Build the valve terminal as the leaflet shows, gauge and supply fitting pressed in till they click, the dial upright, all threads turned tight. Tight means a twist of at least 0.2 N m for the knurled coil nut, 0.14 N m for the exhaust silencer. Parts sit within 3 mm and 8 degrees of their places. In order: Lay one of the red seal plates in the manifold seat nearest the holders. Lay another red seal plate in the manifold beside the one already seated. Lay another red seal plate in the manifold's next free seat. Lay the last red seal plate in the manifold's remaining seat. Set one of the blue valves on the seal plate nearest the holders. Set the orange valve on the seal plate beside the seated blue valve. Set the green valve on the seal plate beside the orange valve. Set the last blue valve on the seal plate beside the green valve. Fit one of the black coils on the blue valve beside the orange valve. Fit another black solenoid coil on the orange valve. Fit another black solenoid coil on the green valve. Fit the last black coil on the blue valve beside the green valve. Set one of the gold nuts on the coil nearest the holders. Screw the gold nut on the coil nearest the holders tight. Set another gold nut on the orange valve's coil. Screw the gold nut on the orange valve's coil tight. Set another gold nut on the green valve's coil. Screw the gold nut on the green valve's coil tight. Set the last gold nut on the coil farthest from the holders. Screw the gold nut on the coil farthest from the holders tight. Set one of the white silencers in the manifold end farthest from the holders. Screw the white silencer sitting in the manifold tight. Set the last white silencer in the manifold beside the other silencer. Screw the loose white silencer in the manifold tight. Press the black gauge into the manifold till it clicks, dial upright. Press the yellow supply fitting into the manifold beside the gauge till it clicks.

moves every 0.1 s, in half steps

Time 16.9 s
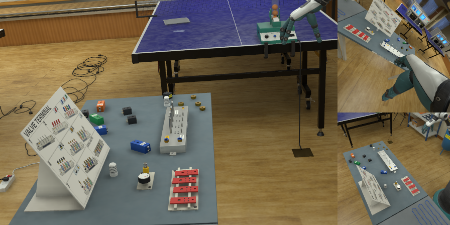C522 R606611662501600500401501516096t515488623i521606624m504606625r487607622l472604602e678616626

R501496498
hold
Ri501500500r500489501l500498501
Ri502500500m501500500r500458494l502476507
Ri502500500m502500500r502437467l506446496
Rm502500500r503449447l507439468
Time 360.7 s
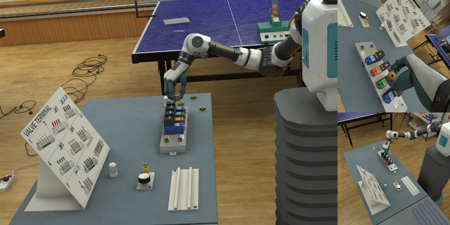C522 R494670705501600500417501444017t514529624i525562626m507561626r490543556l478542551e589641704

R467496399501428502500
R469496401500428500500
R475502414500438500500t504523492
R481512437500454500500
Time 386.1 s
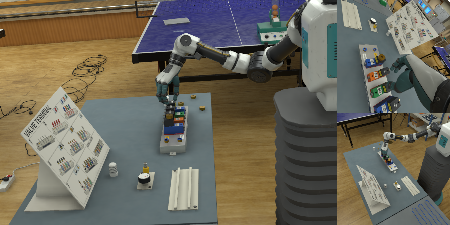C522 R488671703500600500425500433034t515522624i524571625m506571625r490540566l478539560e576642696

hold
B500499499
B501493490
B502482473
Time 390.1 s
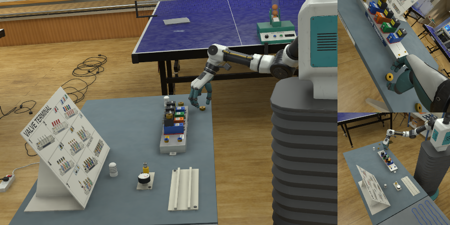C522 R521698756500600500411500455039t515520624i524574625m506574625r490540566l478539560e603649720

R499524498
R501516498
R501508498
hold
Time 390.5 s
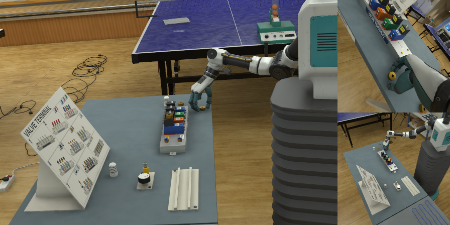C522 R521702756500600500411500455039t515520624i524574625m506574625r490540566l478539560e602650719

hold
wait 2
Rt500507500i500495500m500494500
Rt500513500i500488500m500488500
Rm500488500
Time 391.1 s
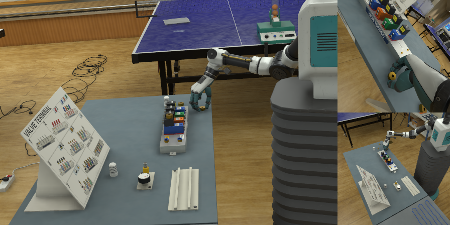C522 R521702756500600500411500455028t515525624i524569625m506569625r490540566l478539560e602650719

Rt500511500i500488500m500488500
Rt501503499i500500499m500499499
Rt502512496i499498498m500497497r500500498l501501498
Rt503521492i498495497m499494495r500500497
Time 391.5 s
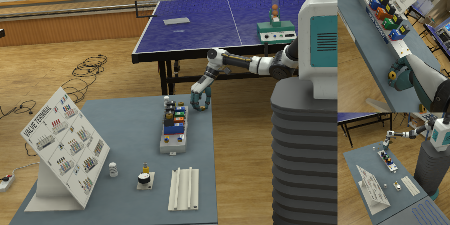C522 R521702756500600500411500455019t515530624i524565625m507565625r490540565l479539559e602650719

Rt502520493i498492498m499491496r500500497l501501497
R501494498t501519494i498489497m499488496r500500497
R501482498i499488497r500500497l501500498
R501468498r500500497l500500498
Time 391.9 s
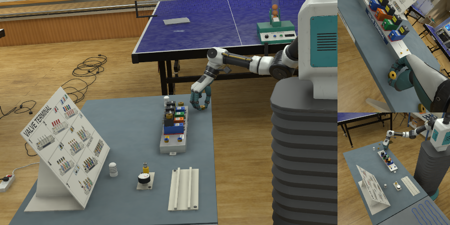C522 R521701756500600500411500455018t515531624i524564625m506564625r490540562l479540556e603650719

R501444498i499490497m500490496r500500497l500500498
R501422496
R500408494t501519493r500501497l500501498
R495406489498496501500
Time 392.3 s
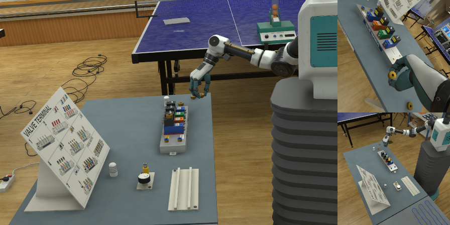C522 R521684756500600500411500454017t514531624i525564625m505563625r490540558l479540553e605647723

R482410470498486501500
R467422447500478500500r500501498l500501498
R451448424500468500500
R441472412500462500500
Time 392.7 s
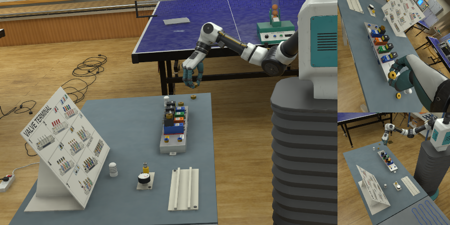C522 R512671744499600500421499438017t514531624i525564625m505563625r490541556l478542551e595645721

R441488412500462500500t503519494r499502499
R451494424500468500500
R466496445500476500500
R480496466500486500500
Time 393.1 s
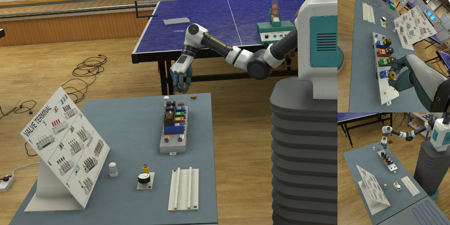C522 R503670730500600500435500424017t514531624i525564625m505563625r490543556l478542551e580644710

R491494484500494500500
hold
hold
hold
B500500505
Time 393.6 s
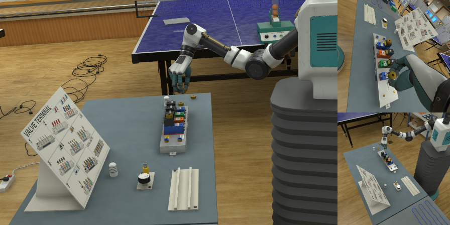C522 R502670729500600499438500422017t514531624i525564625m505563625r490543556l478542551e578644709

B500500518
B500501535
B499501550
B499501558
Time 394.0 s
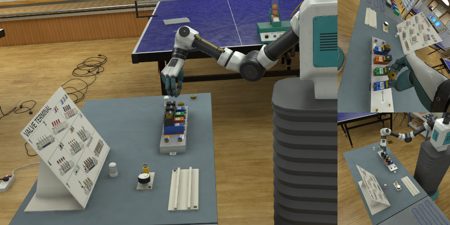C522 R492670717500600499445499416017t514531624i525564625m505563625r490543556l478542551e570644705

Ri497490497 B499501559
B499501553
B500501540
B500500523
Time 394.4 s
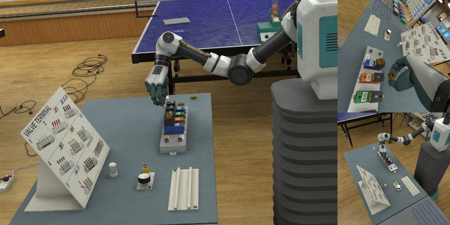C522 R479670696500600500459500409018t514531624i523564625m505563625r490543556l478542551e557644696

hold
hold
hold
hold
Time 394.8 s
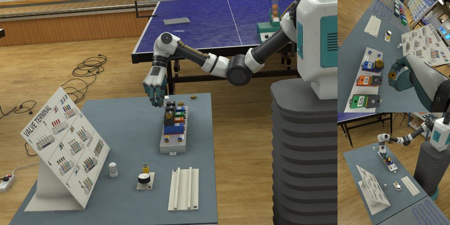C522 R478670695500600499460499408018t515531624i523564625m505563625r490543556l478542551e556644696

hold
R513496501
R526498503
R544502509
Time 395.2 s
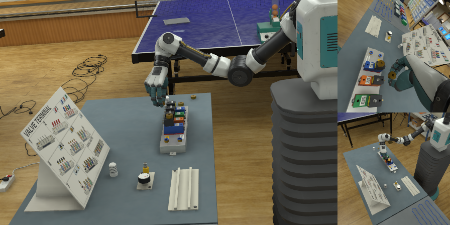C522 R479670695500600500460500408018t515531624i523564625m505563625r490543556l478542551e559645697

R553504511
R539510508
R517516502
R503514497
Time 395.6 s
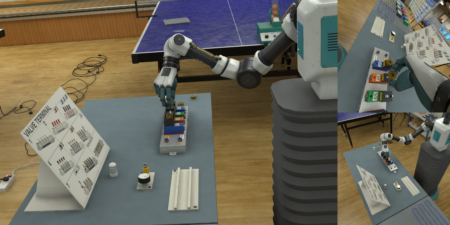C522 R488673697500600500460499408018t515531624i523564625m505563625r490543556l478542551e567649702

R501506496502500499500
R501500498
hold
hold
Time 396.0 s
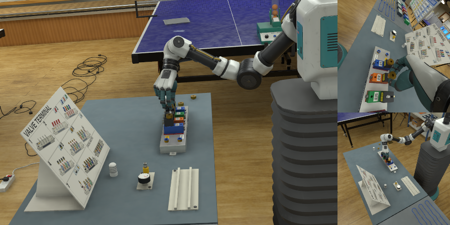C522 R488674697500600500460500408018t515531624i523564625m505563625r490543556l478542551e567650701

Rt501519494i498489496
hold
hold
hold
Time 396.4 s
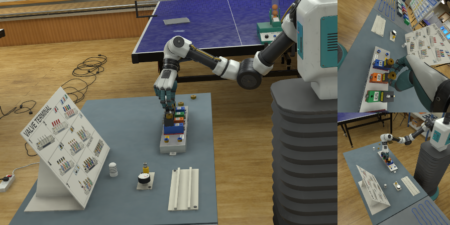C522 R488674697500600500460500408018t513531624i523563625m505563625r490543556l478542551e567650701

hold
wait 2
R499498498
R499500498
R499504498
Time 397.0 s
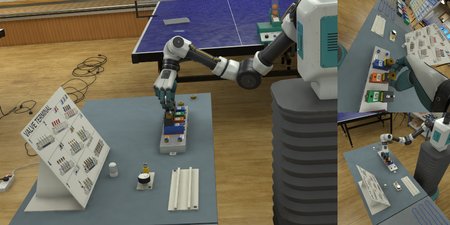C522 R487675697500600500460500408018t513531624i523563625m505563625r490543556l478542551e566650701

R501506498
R501506498
R501506498
R501508498
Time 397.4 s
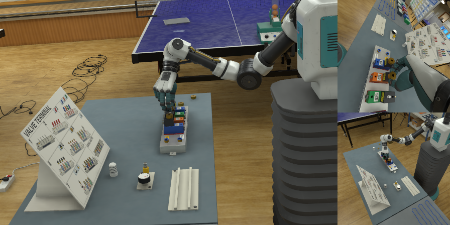C522 R487677697500600500460500408018t513531624i523563625m505563625r490543556l478542551e567650701

R501506498500506500500
R502502499500534500500
R502500499500564500500
R504498499500578500500
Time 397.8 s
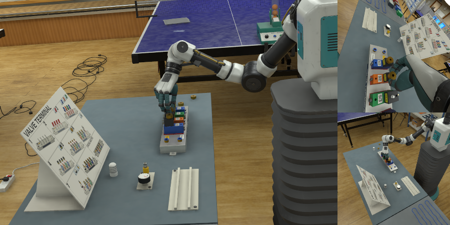C522 R487678697500600500439500420018t513531624i523563625m505563625r490543556l478542551e572654701

R504498499500582500500
R502498499500582500500t504519493
R501498498500582500500
R501498498500582500500
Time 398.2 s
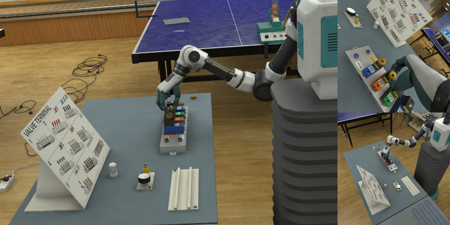C522 R487678697500600500405500469018t514531624i523564625m505563625r490543556l478542551e580662692

R501496498500574500500
R503492497502548499500
R502490499
R502488499
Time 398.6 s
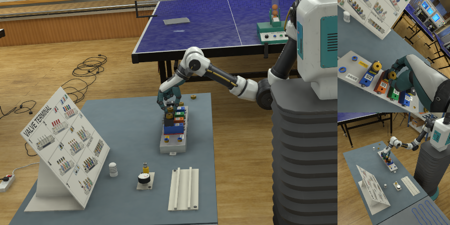C522 R487678697501600500400501506018t514531624i523564625m505563625r490543556l478542551e580665682

hold
hold
Rt502514496i499492498m500493497
Rt501505499i500497499m500497499
Rt500499500i500501500m500501500
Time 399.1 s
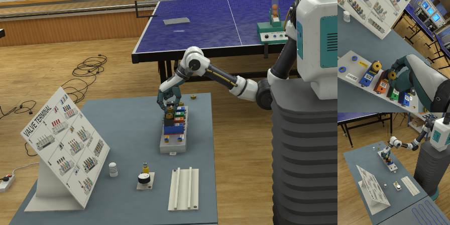C522 R488678697501600500400501505018t514531624i524564625m505564625r490543556l478542551e580665682

Rt500497500i499503500m500503500
Rt500495500i499505500m500505500
R501498498t500484500i500515500m500515500r500498504l501498502
Rt500486500i500514500m501513500r500499504l501497503
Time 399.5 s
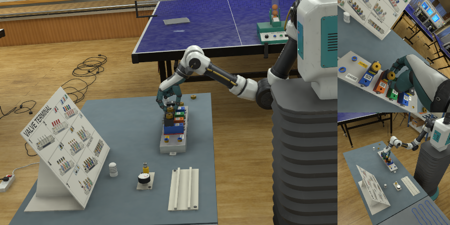C522 R488676697500600500400500505027t514526624i523569625m505568625r490543556l478542551e580664682

Ri500508500r500498507l501498505
Rt501497500i500501500m501502500r500500504
Rr500500502l500500503
Rr500500502
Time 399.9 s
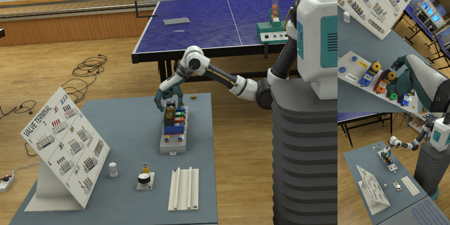C522 R487677697500600500400500505050t515514624i523580625m506580625r490541562l479539556e580664682

R491498498r500500502l500500502
R481500497r500500502
R473498491r500500502l501500502
R469496484501500502500
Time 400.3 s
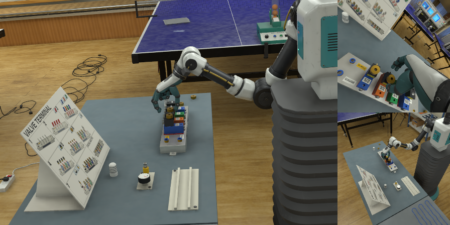C522 R484677696501600500400501505050t515514624i523580625m506579625r490541565l478539559e577663680

R471496485r500499501
R474496488r500499501
R477498498t500510500
R475496507t499512500
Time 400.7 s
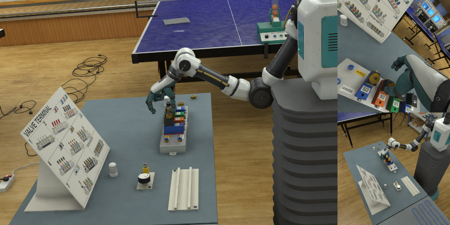C522 R479677694500600500400500505059t517505624i523580625m506579625r490540566l479539559e572661677

R479496516t496514500
R487498522t494513500
R499498525t490512499
R511498524t489505499
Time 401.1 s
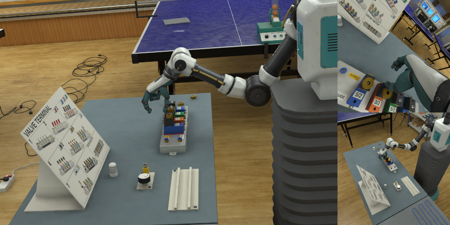C522 R475677697500600500400500506042t518522624i523580625m506579625r490540566l479539559e570660680

R521498515t492499500
R524496506t496496500
R526496497t499493501
R524498489t501492501
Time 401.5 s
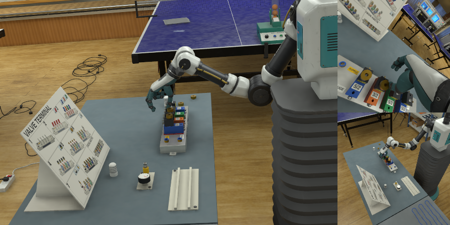C522 R479677700500600500400500505041t509523623i523580625m506579625r490540566l479539559e574661683

R521498484t504491501
R515498477t506490501
R503498474t509492501
R493496473t510496501
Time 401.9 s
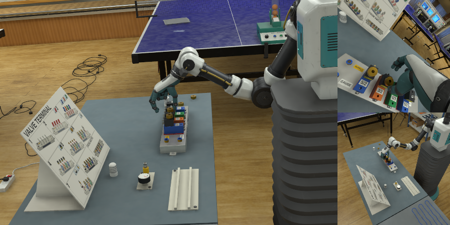C522 R482678698500600500400500505052t508512624i523580625m506579625r490540566l479539559e576663680

R484496479t510501500
R478496487t508505500
R475496499t506508500
R474494505t502510500
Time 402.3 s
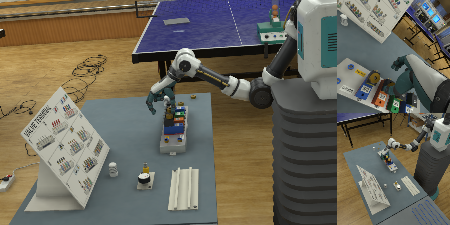C522 R479678694500600500400500505059t519506624i523580625m506579625r490540566l479539559e572661677

R481496513t498511500
R489496520t495510500
R498496523t492508499
R508496523t490504500
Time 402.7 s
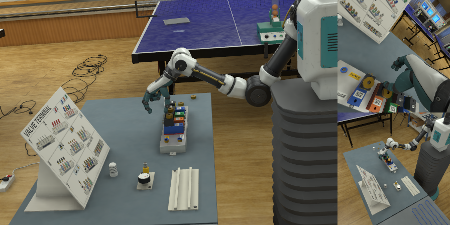C522 R475678697500600500400500505044t524520624i523580625m506579625r490540566l479539559e570660680

R519498518t489499500
R526498512t490494500
R529500500t492489501
R527500491t495486501
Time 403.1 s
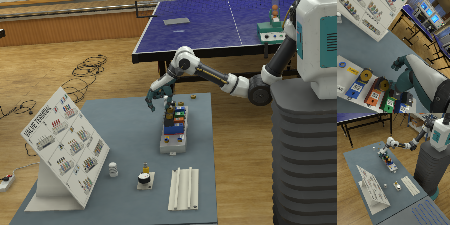C522 R478677700500600500400500505038t512526623i523580625m506579625r490540566l479539559e574661683

R522500482t500484501
R515500477t504486501
R501498475t507491501
R492496477t507497501
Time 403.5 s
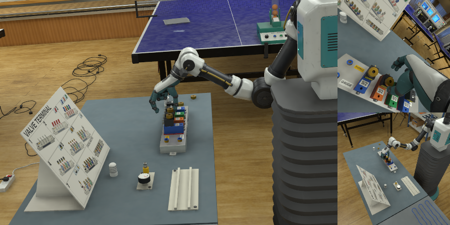C522 R482678696500600500400500505056t510508624i523580625m506579625r490540566l479539559e576663680

R485496483t506501501
R481496491t505505500
R477496500t503507500
R477496506t501511500
